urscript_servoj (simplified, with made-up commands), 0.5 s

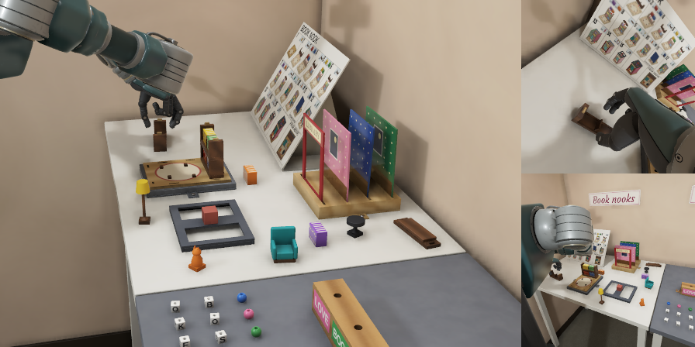R joints 62 -4 -89 76 28 -102 114, 531 151 857, 0 0 -100, 81 -58 0, 46, tips 15 16 124, 24 77 125, 7 77 126, -10 40 66, -21 39 60. Torso joints 747. Base. Camera -440 -1279 1462, 62 67 -40, 74 -68 1
servoj([1.0759, -0.0705, -1.5499, 1.3295, 0.4838, -1.7813, 1.9902])
rq_move(133)
set_thumb([0.015, 0.016, 0.124])
set_index([0.024, 0.077, 0.125])
set_middle([0.007, 0.077, 0.126])
set_ring([-0.010, 0.040, 0.066])
set_little([-0.021, 0.039, 0.060])
set_torso([0.747])
set_base([0.000, 0.000, 0.0000])

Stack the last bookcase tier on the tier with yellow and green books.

servoj([1.0115, -0.0921, -1.5839, 1.2373, 0.4301, -1.6971, 2.0005])
rq_move(132)
set_middle([0.007, 0.078, 0.126])
set_ring([-0.010, 0.041, 0.066])
